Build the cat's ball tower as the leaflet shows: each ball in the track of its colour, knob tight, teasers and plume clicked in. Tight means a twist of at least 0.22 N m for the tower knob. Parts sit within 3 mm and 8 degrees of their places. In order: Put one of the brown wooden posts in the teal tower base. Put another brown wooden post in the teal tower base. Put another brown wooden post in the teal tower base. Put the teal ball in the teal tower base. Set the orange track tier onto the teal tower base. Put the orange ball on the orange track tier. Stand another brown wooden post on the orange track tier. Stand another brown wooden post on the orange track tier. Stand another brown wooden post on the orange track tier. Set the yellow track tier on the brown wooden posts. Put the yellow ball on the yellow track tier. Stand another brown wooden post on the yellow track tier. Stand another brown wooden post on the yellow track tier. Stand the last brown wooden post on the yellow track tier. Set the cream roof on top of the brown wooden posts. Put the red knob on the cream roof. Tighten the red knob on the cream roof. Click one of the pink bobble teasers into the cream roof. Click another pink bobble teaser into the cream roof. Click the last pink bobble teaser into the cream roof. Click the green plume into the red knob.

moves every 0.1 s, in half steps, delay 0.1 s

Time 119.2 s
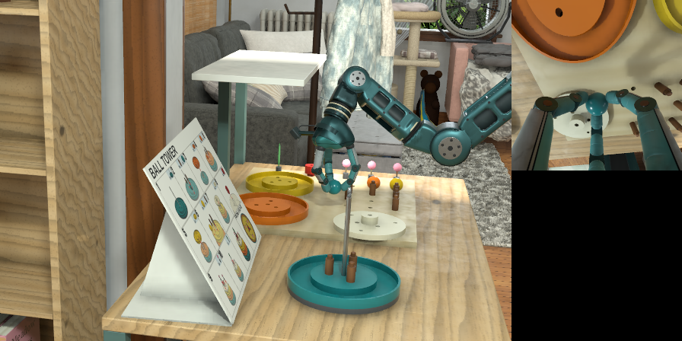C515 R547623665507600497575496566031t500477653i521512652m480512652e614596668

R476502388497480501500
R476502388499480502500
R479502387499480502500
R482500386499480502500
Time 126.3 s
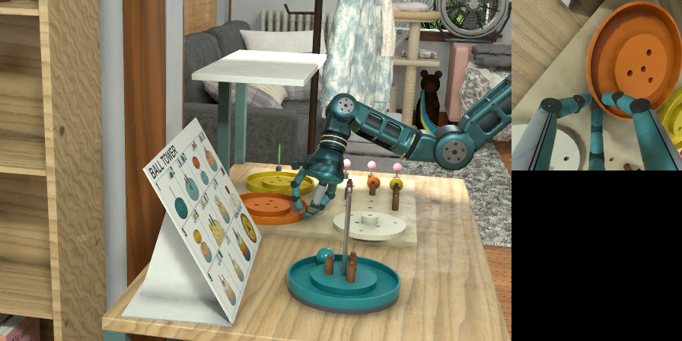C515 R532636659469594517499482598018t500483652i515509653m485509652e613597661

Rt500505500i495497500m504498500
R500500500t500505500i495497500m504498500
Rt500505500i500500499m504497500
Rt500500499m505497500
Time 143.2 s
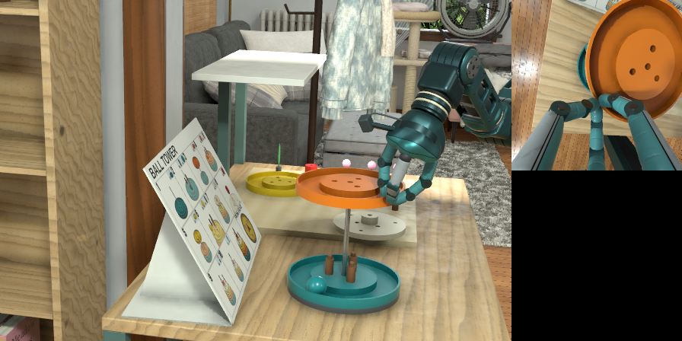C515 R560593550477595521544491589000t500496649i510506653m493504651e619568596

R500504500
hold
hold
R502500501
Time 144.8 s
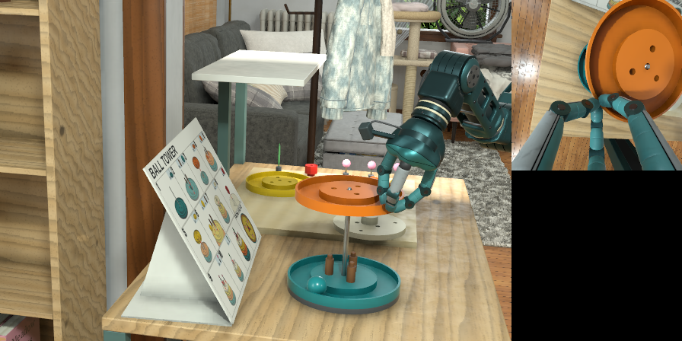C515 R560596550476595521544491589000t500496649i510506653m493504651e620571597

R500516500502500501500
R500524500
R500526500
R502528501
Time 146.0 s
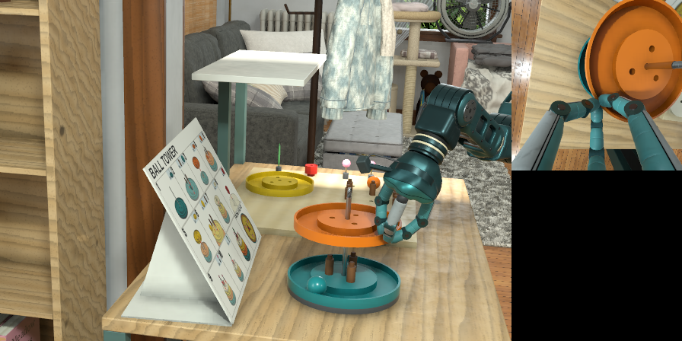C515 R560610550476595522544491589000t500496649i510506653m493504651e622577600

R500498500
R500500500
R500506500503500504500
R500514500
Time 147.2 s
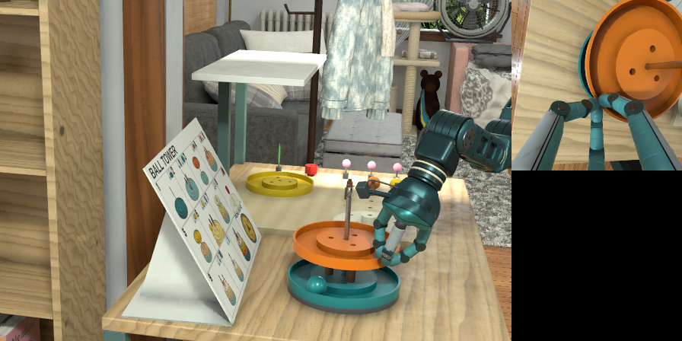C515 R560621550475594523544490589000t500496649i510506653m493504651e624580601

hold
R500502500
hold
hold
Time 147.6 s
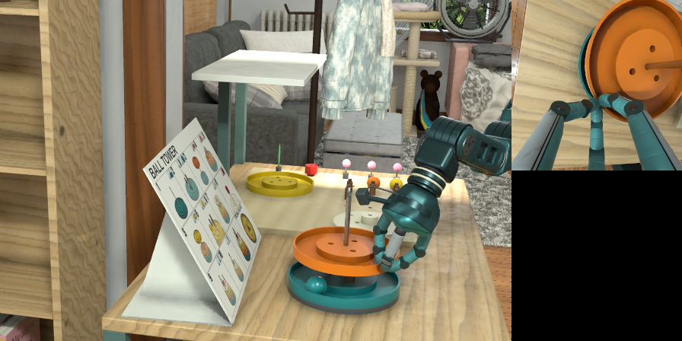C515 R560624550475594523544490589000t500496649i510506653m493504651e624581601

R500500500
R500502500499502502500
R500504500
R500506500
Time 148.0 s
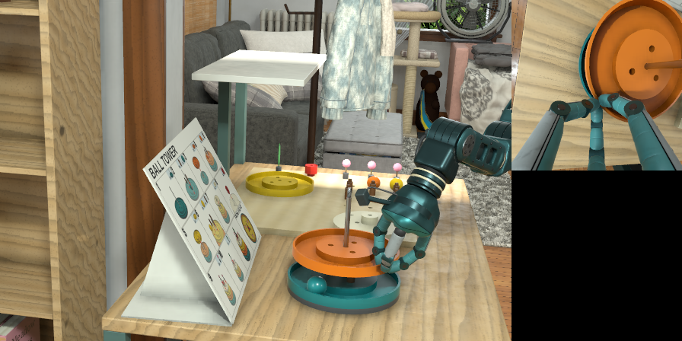C515 R560624550475594523545491589000t500496649i510506653m493504651e624581601

R500506500
R500506500
R502506501
R502504501
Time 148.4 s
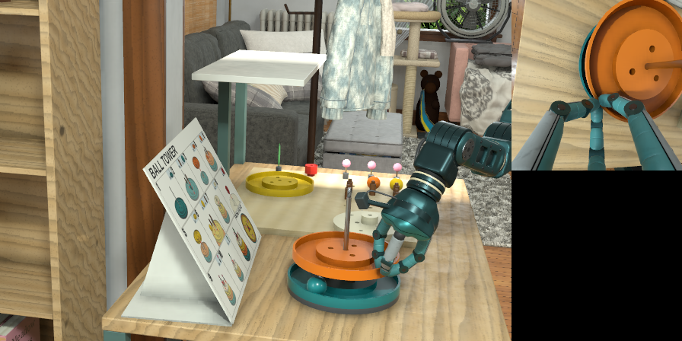C515 R560626550475594523545491589000t500496649i510506653m493504651e624582602

R500502500
hold
hold
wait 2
Rt500514491i472484479m522488483
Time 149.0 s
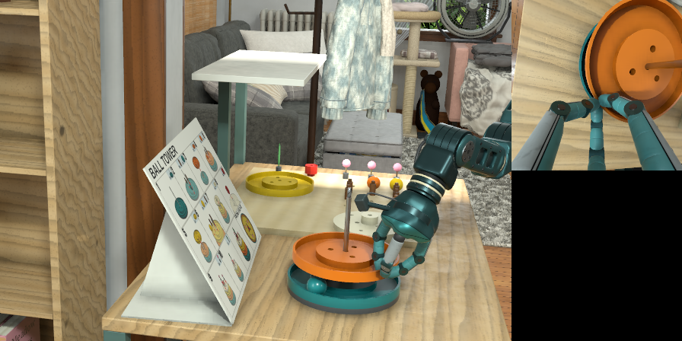C515 R560626550475594523545491589000t500496649i510506653m493504651e624582602

Rt500504497i484490489m511493492
Rt500493502i498499497m499501500
Rt500489503i503502499m494504502
hold
Ri502501500m494504502
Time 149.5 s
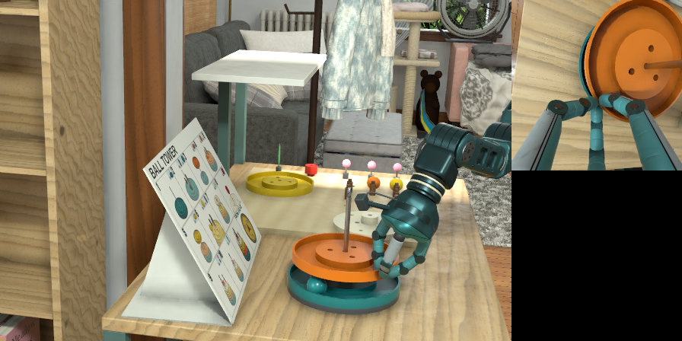C515 R560626550475594523545491589005t500490651i512507652m492505651e624582602

Rm497502501
Rm499501500
hold
hold
R499492502t500497500i503501500m498501500
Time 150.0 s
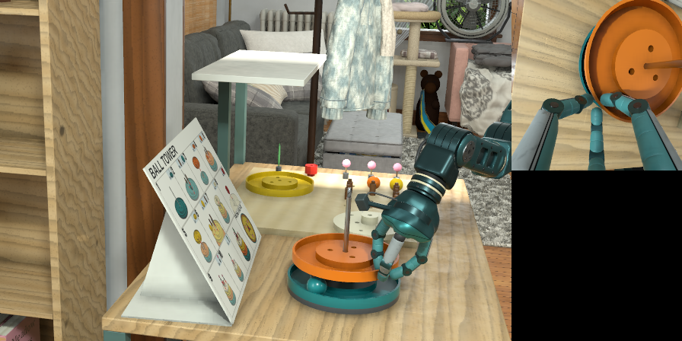C515 R560626550474594523545491589014t500485652i513508652m486508652e625582602

R499484502
R500470500m498501500
R500464504
R498464529499506497500
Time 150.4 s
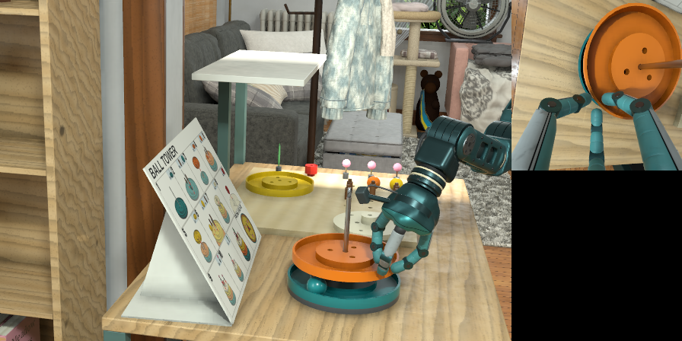C515 R560622550474594523545491589019t500482652i516509652m485509652e624581601

R494474558497514494500
R492484587496520491500
R493488603496524491500
R495494611496524491500
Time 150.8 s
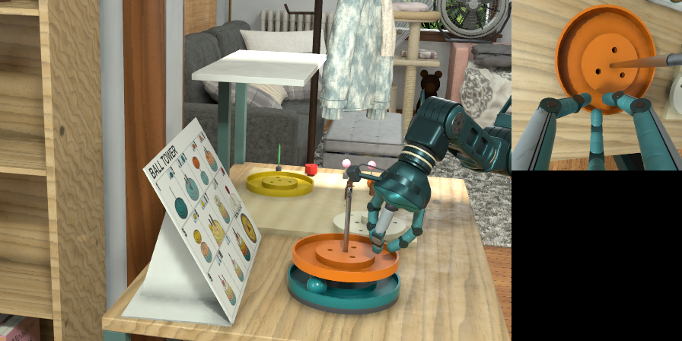C515 R559617563480595523553491584020t500482652i516509652m484509652e623585606

R499498613498524492500
R500502615498524492500
R501504614497524494500t500498500i502501500m498501500
R502506615497524494500
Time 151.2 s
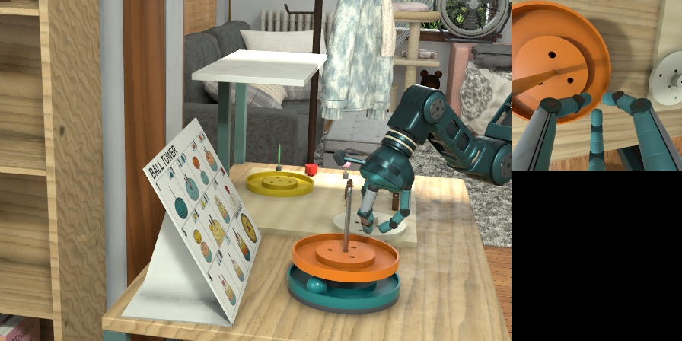C515 R558617586489597522566491574020t500482652i516509652m484509652e621593618

R504506616497522494500t500497500i502501500m497502500
R504506616497522494500i502501500
R505506614496524495500t500497500i502501500m497501500
R508508613496524495500t500497500i503502500m497502500
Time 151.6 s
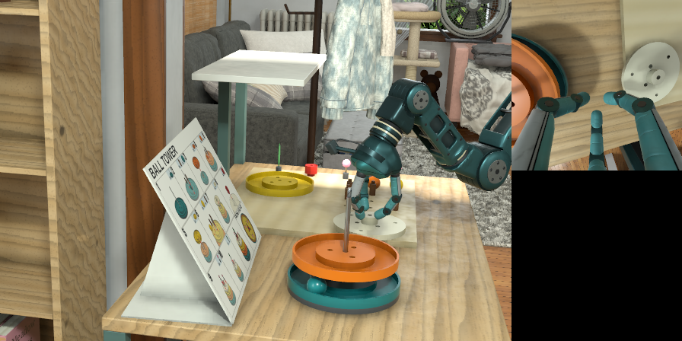C515 R559618609496598519577490563026t500479652i518511652m481511652e622600630

R509508614496522495500
R511506615496522498500t500497500i503502500m497502500
R512506613496522498500t500497500
R515506612496524498500t500496500i503502500m497502500
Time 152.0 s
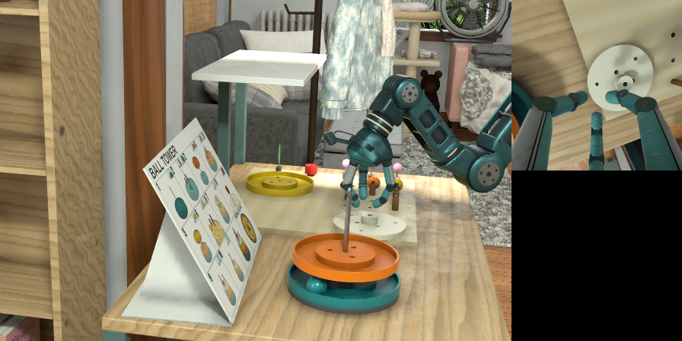C515 R561619633501599516586491550033t500475652i521512652m478512652e624604643

R515504612496524498500
R517506613496524498500t500497500i503502500m497502500
R517506613496524500500i503502500
R519506612497524501500t500497500i503502500m497502500
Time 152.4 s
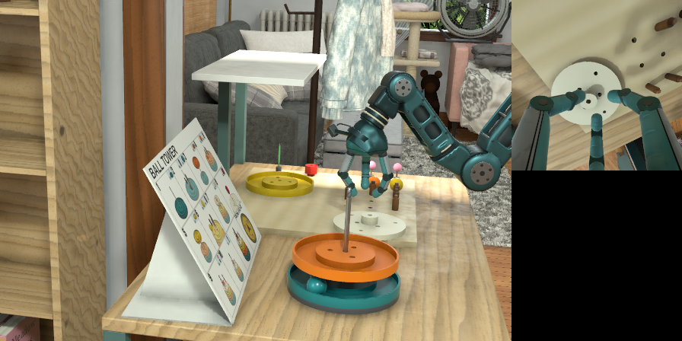C515 R565621656505599512593492535040t500471652i524514652m475514652e626607654

R521504613497522501500
R522504612497522501500t500496500i503502500m497502500
R522504612497524501500
R525506611496524503500
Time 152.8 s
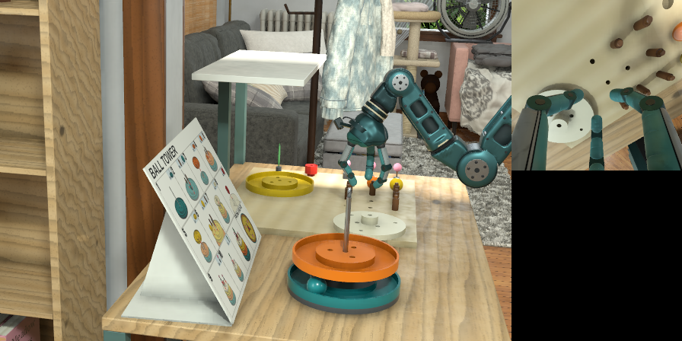C515 R569622679505600508598493519047t500468652i528516652m472516653e629608665

R527506612496524503500
R529510611498524504500
R527510610498524504500
R529512604497524505500
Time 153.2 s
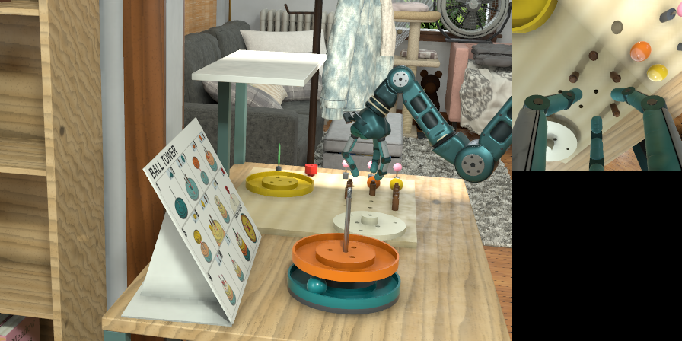C515 R574623702504600504600496502050t500466652i529517652m471517653e633608675

R529514599497522505500
R526518582498518504500
R523518567498516504500
R516516547498512504500
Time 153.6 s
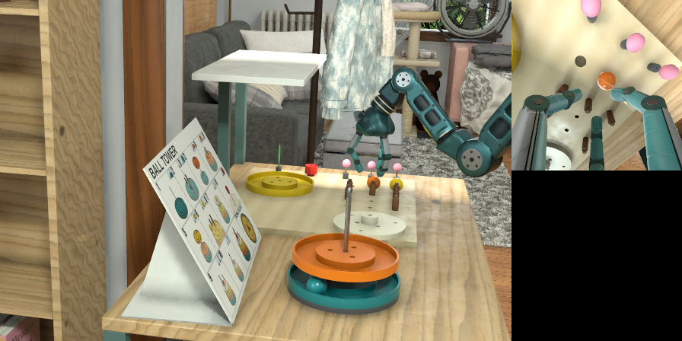C515 R580626721502600501599498488050t500466652i529517652m471517653e637607683

R512512533499508502500
R505506516
R502502505
hold
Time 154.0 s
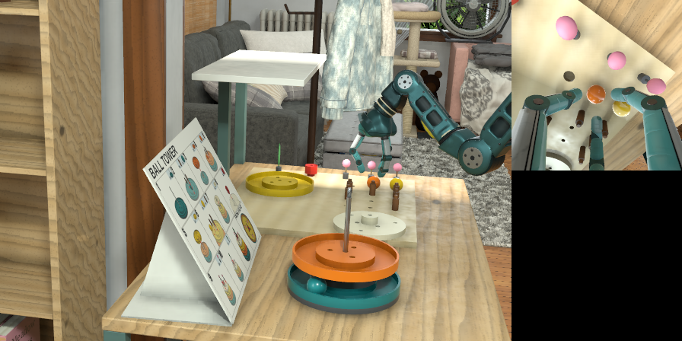C515 R582629727500600500598499483050t500466652i529517652m471517653e639607686

hold
hold
R501514498
R499526497
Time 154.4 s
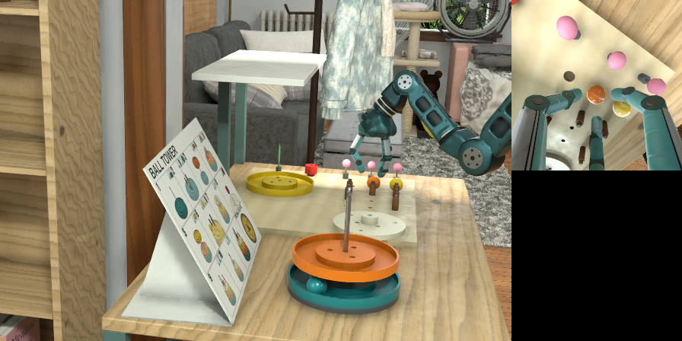C515 R581629727500600500598500483050t500466652i529517652m471517653e639607686

R499532497
R500528500t500502500i498499500m503499500
R500522500t500505500i496498500m504497500
R500516500
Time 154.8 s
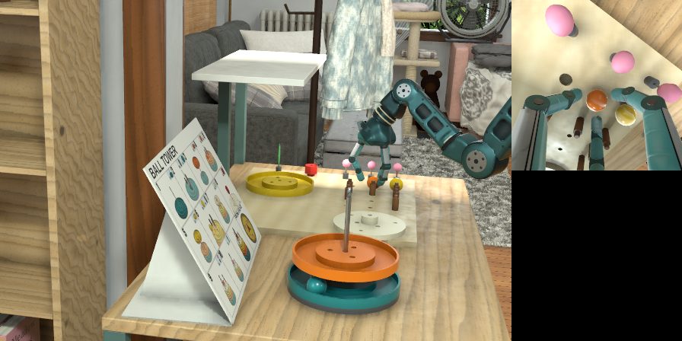C515 R581635727501600500598499483048t500467652i528516652m472516653e640608684

R500508500t500505500i496498500m505497500
Rt500505500i496498500m505497500
Ri496498500
Rt500504500i496498500m505497500
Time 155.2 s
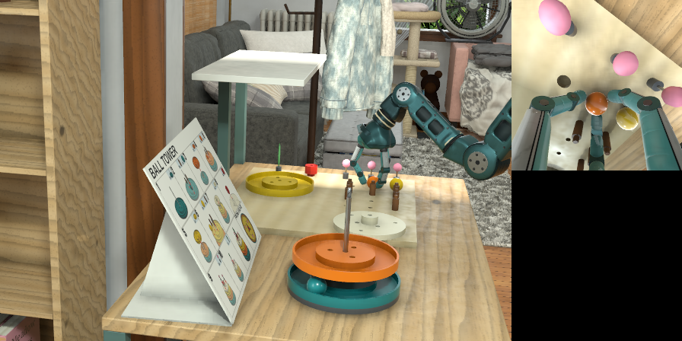C515 R581636727501600500599499483036t500474652i523514652m478513653e641609683

Rt500499500i496498500m501500500
Rt500501499i499499499m502499499
Rt500505498i495497497m506496497
Rt500508497i491495495m511494495
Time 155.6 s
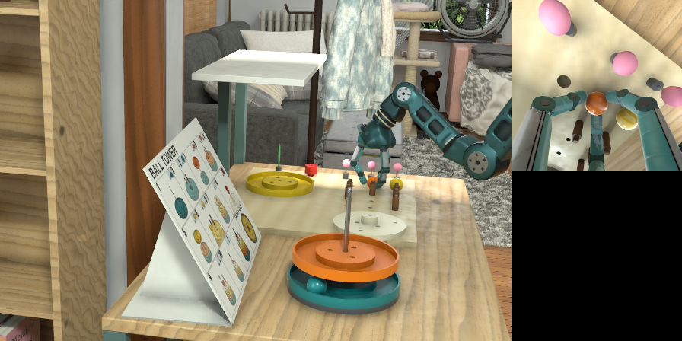C515 R581636727501600500598499483034t500474652i522513653m479512653e641609683

Rt500506498i492495497m509495496
R500492500
R500482500
R500466500m508496497
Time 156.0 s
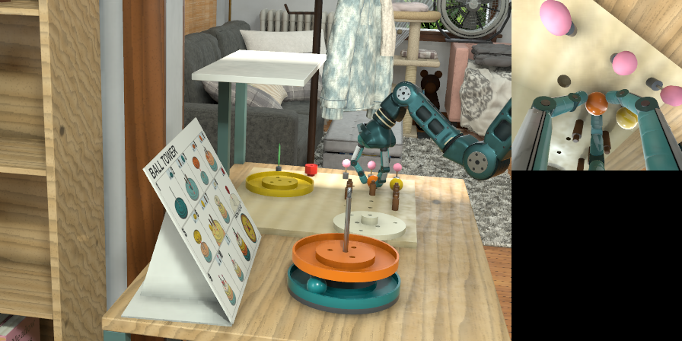C515 R581635727500600500598500483031t500476652i521512652m480512652e641609683

R497456496
R487454477500492500500
R475458453499484497500
R465466429499478497500
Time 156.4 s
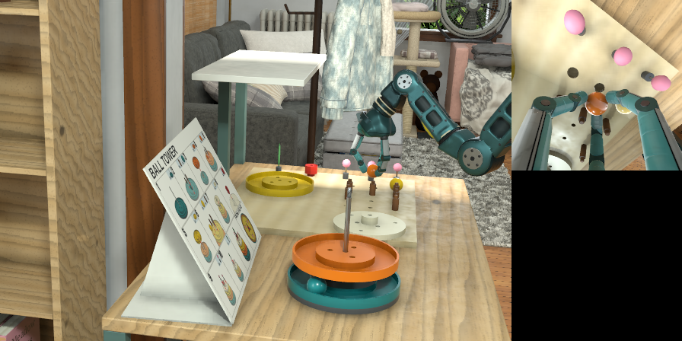C515 R580627724500600500599500486031t500476652i521512652m480512652e638607685

R459474415497474496500
R456480404497472496500
R455482397496472495500
R455486394496472495500
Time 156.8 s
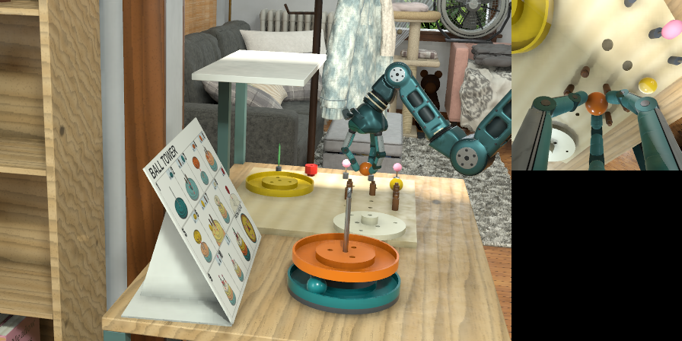C515 R572622706503600500600497505031t500476652i521512652m480512652e632606681

R455486392497472496500
R455488392496474498500
R458488392496474498500
R461490391496474498500
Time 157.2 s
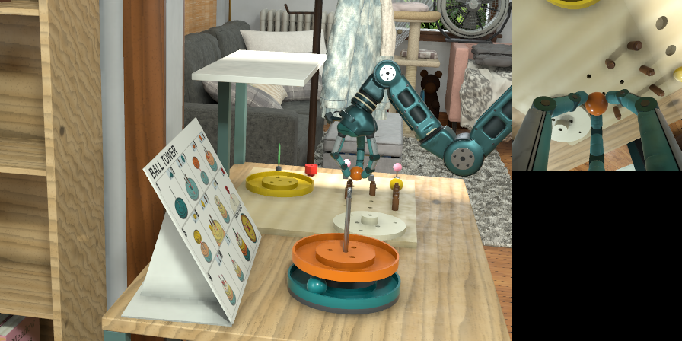C515 R563619684506600499597495524031t500476652i521512652m480512652e625604673

R461490391498474499500
R463490392497474501500
R464488390497474501500
R464486390497474501500
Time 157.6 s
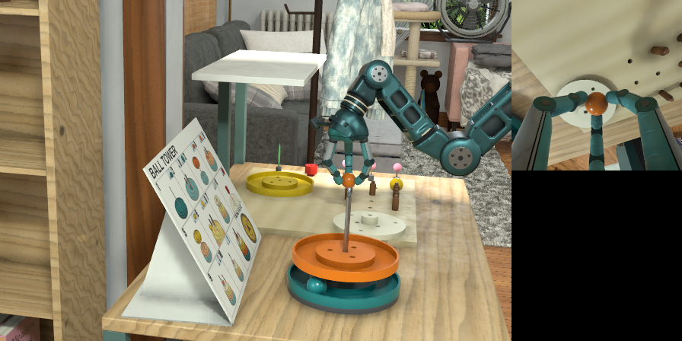C515 R555617661507600499591494542031t500476652i521512652m480512652e618601663

R465486391497476501500
R468488390497476501500
R469488388499476502500t500507498i491495497m510495496
R470486386499474502500t500506498i492496497m509496497
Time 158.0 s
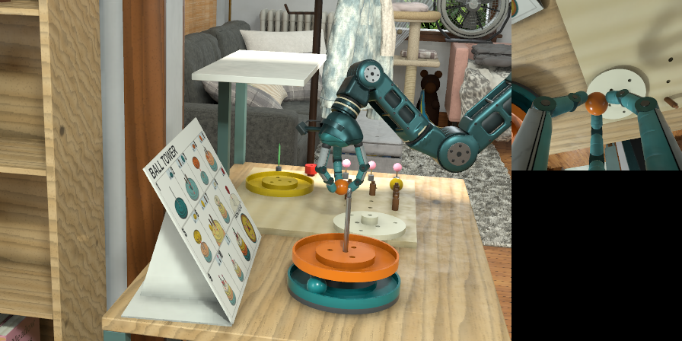C515 R548614638507600499582494557031t500476652i521512652m480512652e612596653

R472486387498476504500t500507497i491495496m510496496
R473484388498476504500t500508497i490494495m511495495
R475484389500476504500m512495495
R479484391499478506500m512495495
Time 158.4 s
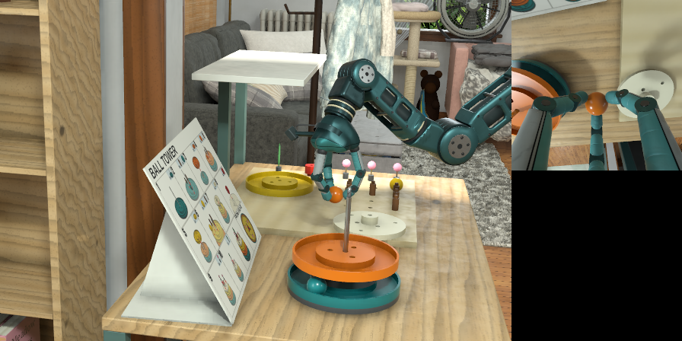C515 R542611615506600501570495571031t500476652i521512652m480512652e607589641

R482486398499480506500m512495495
R485486410497482505500m512495495
R488488425497484505500m512495495
R492492446498488504500m512495495
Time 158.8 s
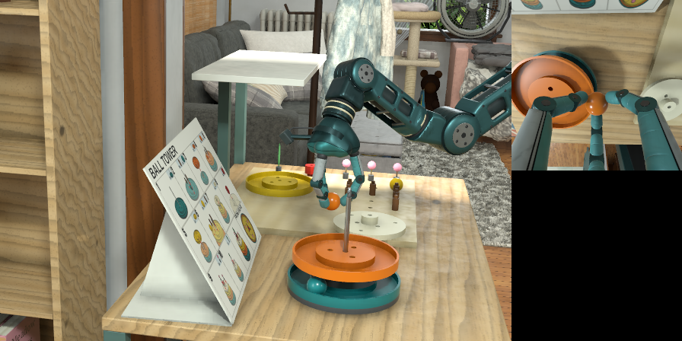C515 R539609594503600501560498580031t500476652i521512652m480512652e603581630

R495492463498494504500t500507498i491496497m510496496
R497496480t500506498i493497498m508497497
R499498493499498502500m508497497
Rm508497497
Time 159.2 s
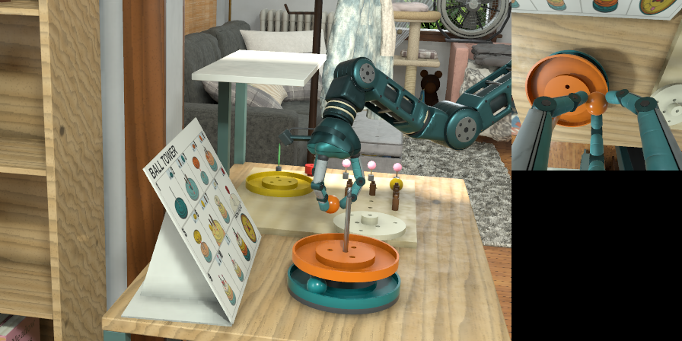C515 R538607587501600500556500583031t500476652i521512652m480512652e603577626

Ri492496497m508497497
Ri492496497m508497497
R501510503i492496497m508497497e502510501
R500528500i492496497m508497497e502526501
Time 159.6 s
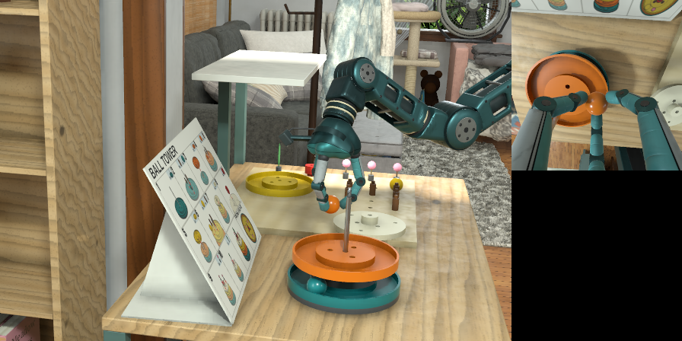C515 R538607587500600500556500583031t500476652i521512652m480512652e603577626

R500542500i492496497m508497497e502540501
R500544500i492496497m508497497e500544500
R500536500i492496497m509497497e498540499
R500520500i492496497m509498497e498524499
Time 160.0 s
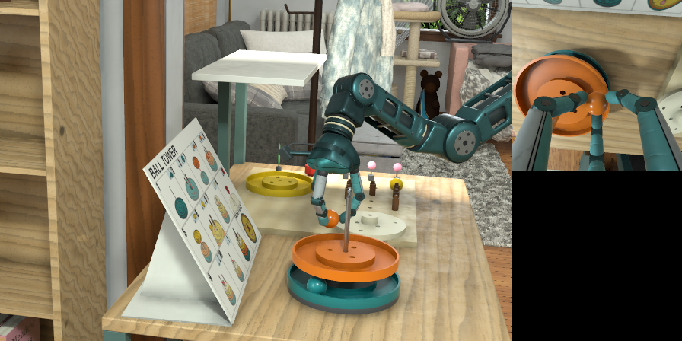C515 R538616587501600500556500583031t500476652i521512652m480512652e603584626

Ri492496497m509498497
Ri492496497m509498497
Ri492496497m509498497
Ri492496497m509498497
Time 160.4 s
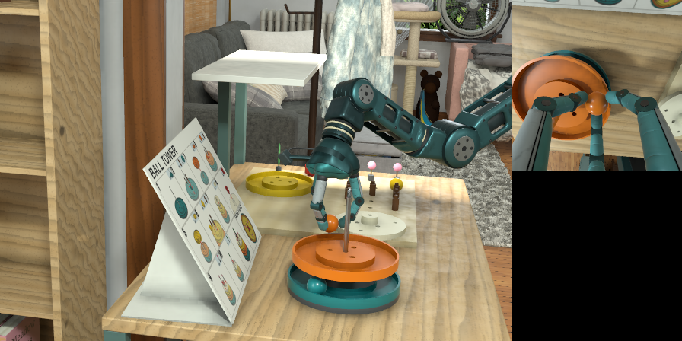C515 R538617587500600500556500583031t500476652i521512652m480512652e603587626

Ri492496497m509498497
R500510500i492496497m509498497
R500520500i492496497m509498497
R500524500i492496497m509498497
R500520500i492496497m509498497
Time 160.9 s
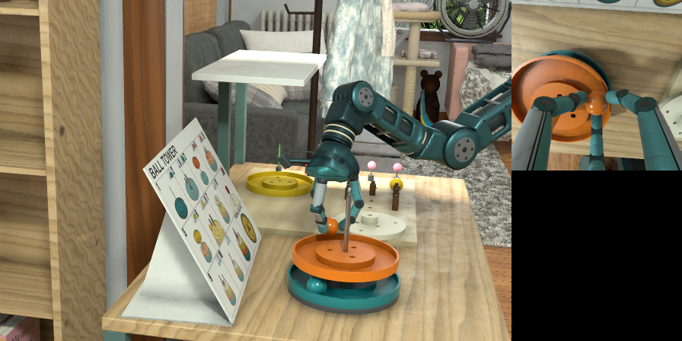C515 R538619587500600500556500583031t500476652i521512652m480512652e603588626

R502516501i492496497m509498497
R500510500i492496497m509498497
R500504500i492496497m509498497
Ri492496497m509498497
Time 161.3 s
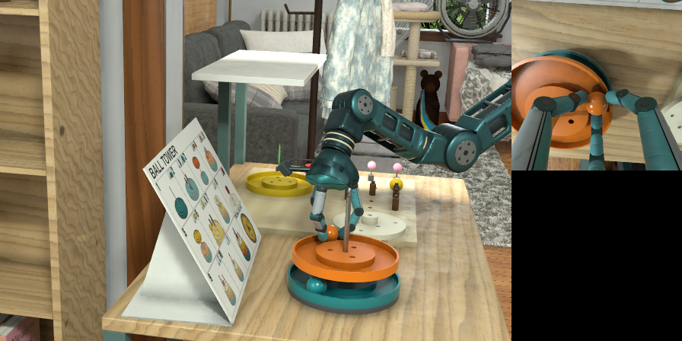C515 R538623587501600500556500583031t500476652i521512652m480512652e604589627

Ri492496497m509498497
Ri492496497m509498497
Rt500505498i493497497m508498497
Rt500502499i497498499m504499499
Rt500499500i501500500m499500500
Rt500499500
Rt500498500i502501500m498501500
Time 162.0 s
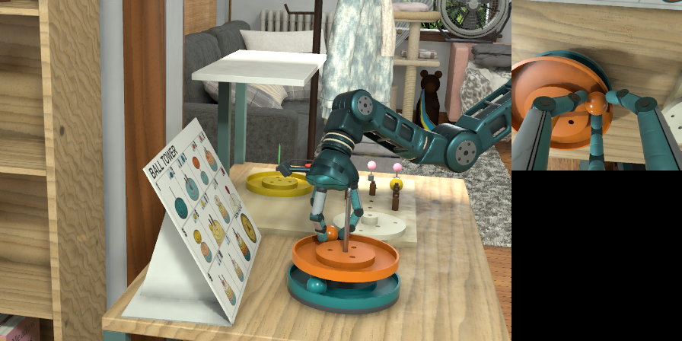C515 R538623587500600500556500583033t500475652i522512652m479512653e604589627

Rt500498500i502501500m498501500
Rt500498500i502501500
Rm498501500
Rm498501500
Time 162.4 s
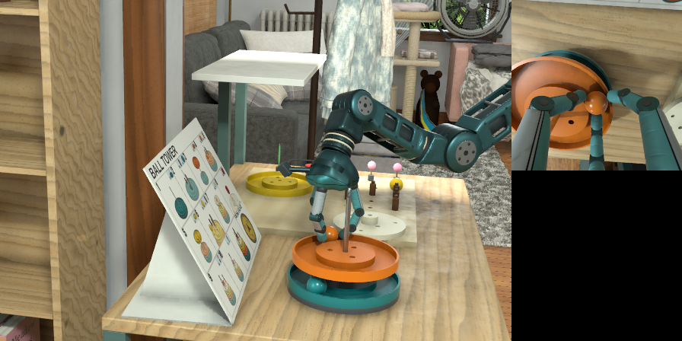C515 R538623587500600500556500583038t500473652i524514653m477513653e604589627

hold
hold
R500492500t500497500i503502500m497502500
R500484500
R500474500
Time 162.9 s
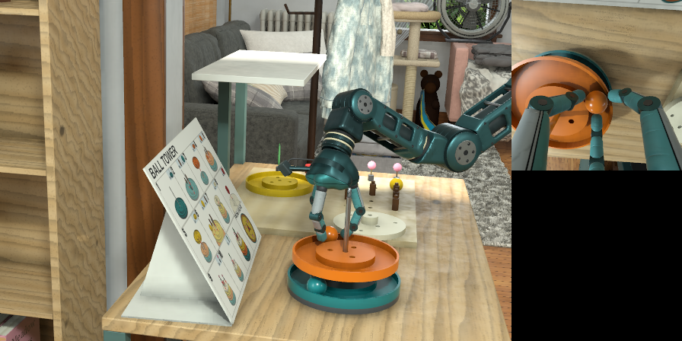C515 R538622587500600500556500583043t500471652i526515653m474515653e604589627

R500470504500502500500
R503472524499508502500
R505478550497516501500
R509490577496520498500
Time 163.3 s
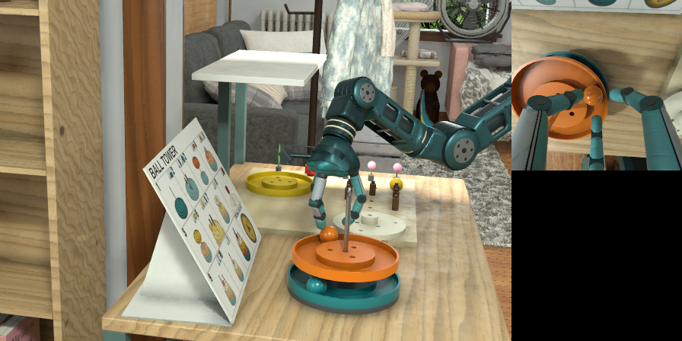C515 R538616590499600500559501581046t500469652i527516653m473516653e603588627

R511498594498520495500t500501500i498499499m502499499
R512504604500520496500i499500500m501499500
R512506609502522496500t500502500i498499500m502499500
R516508610502522496500t500503499i496498499m504497499
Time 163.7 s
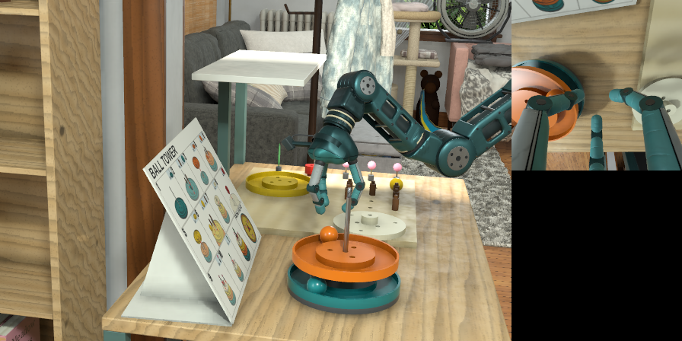C515 R540616610501600498570501571044t500470652i526515652m474515652e604594636

R519510610502520496500t500502500i498499500m502499500
R519510608502520496500t500502500i497498499m503498499
R519510608502520496500t500505499i494496498m507496498
R521508609502520496500t500500501i499500500m501500500
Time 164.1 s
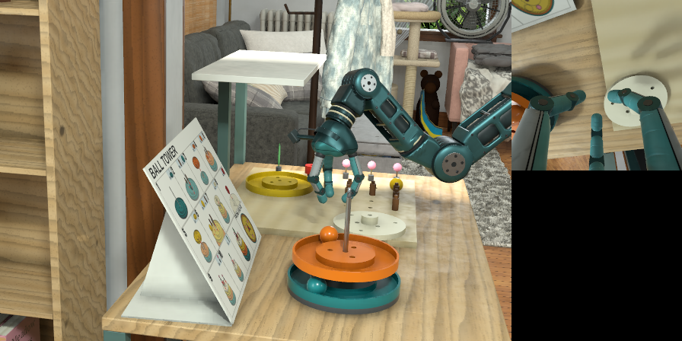C515 R544618633503600498580499560038t500473652i523514652m477513652e607601648

R523508610503520499500t500503499i496498499m504498499
R524508608503520499500t500500501i501501502m498501502
R526510609503520499500t500502499i498499500m502499500
R527508607503520499500t500500501i501500501m500500501
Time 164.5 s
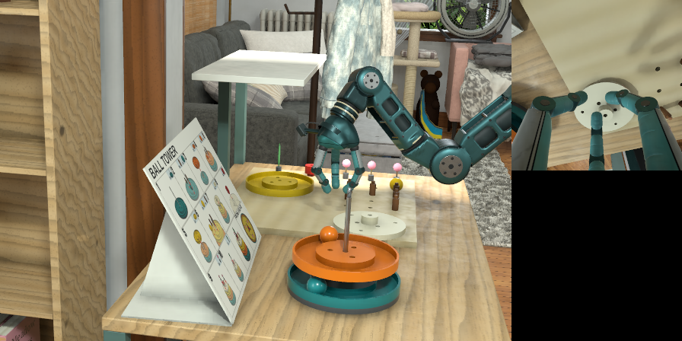C515 R549619655503600499588498548032t500475652i521512652m479512652e611605659

R527508607502522501500t500502499i498499499m502499499
R528508605502522501500t500505499i494497498m506497498
R529512606504522502500t500501500i499500500m501500500
R530514600504522502500t500502500i497498499m504498499
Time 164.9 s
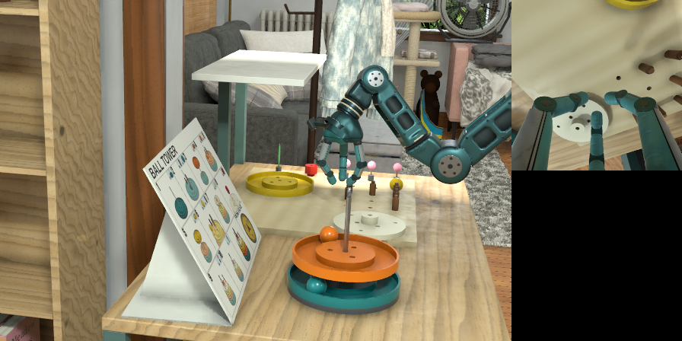C515 R554621677502600499594498534025t500478651i518510651m482510651e616607669

R530516593504522502500t500498501i503502501m497502501
R526518579502520501500i502501501
R521520563502518501500
R513522543502512501500
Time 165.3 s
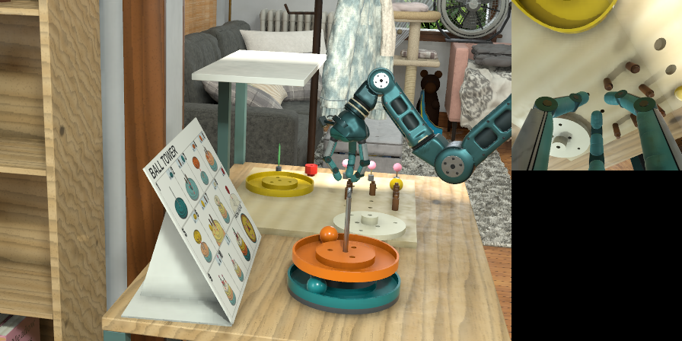C515 R560625695501600500598499519028t500477652i519511652m481511652e621610677

R508520527500508500500
R505512512
R503504504500502500500
hold
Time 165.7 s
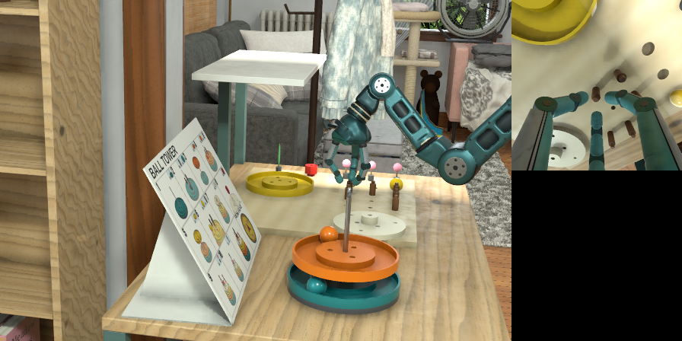C515 R561628700501600500599499514029t500477652i520511652m480511652e624611679

hold
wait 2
R499510497
R497520496501500503500
R499526497
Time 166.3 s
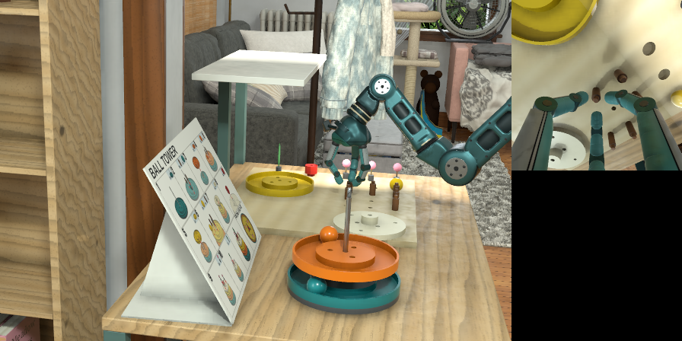C515 R561629700501600500599499514029t500477652i520511652m480512652e624611679

R500522500t500502500i498499500m501499500
R500516500t500504500i497498500m503498500
R500512500t500504500
R500508500t500504500i496498500m503498500
